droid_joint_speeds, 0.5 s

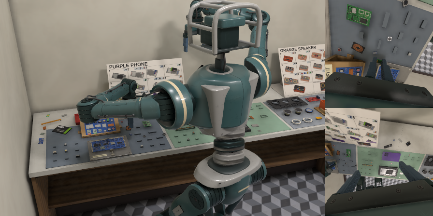R joints 138 43 -116 90 -56 99 -138, 447 -239 377, 0 0 -100, 0 -100 0, 110. L joints 75 44 -86 108 78 -86 -44, 427 166 70, 0 -1 -100, -95 31 0, 14. Torso joints 386. Base. Camera -837 886 953, 71 -51 -48, -58 -81 1

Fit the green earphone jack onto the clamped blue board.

[0.00, 0.00, 0.00, 0.00, 0.00, 0.00, 0.00, 0.00, -0.05, 0.36, -0.07, -0.01, -0.02, 0.18, -0.40, 1.00, -0.002, 0.000, 0.000, 0.000]
